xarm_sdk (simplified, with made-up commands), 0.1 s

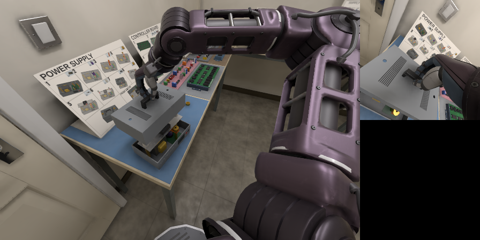R 464 -141 234, 0 0 -100, 91 42 0, 9, tips 13 29 105, 21 50 106, 6 51 105, -8 34 48, -18 34 43. Base. Head -31 46. Camera 120 -44 483, 60 -36 -72, -51 -86 0
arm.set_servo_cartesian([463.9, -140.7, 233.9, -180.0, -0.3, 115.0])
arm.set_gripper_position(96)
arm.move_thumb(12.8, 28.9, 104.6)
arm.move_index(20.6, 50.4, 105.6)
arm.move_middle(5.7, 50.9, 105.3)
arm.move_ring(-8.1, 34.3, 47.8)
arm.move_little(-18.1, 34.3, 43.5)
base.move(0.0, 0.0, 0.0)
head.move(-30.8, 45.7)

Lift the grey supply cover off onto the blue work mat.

arm.set_servo_cartesian([498.1, -108.2, 231.1, -180.0, -0.3, 115.4])
arm.set_gripper_position(0)
arm.move_thumb(14.7, 45.7, 98.2)
arm.move_index(18.4, 42.0, 102.6)
arm.move_middle(4.7, 42.3, 101.5)
arm.move_ring(-8.1, 34.8, 47.2)
arm.move_little(-18.1, 35.3, 42.5)
